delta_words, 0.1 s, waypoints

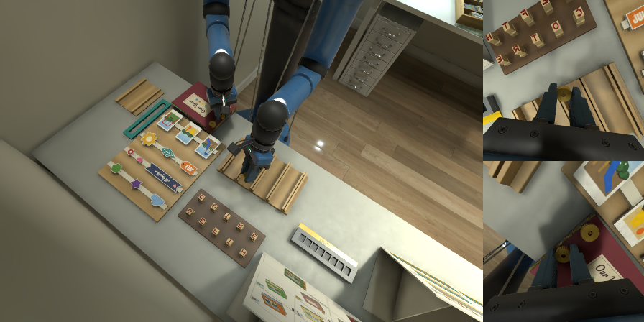R -15 745 575, 0 100 0, -94 0 -33, 24. L 74 694 311, -18 94 -29, -32 22 92, 24. Base. Camera 788, 7 89 46, 100 -8 0

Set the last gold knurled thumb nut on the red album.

R down 1 away 1 ccw 1 open 8 L right 0 tipaway 0 close 24 B500500500
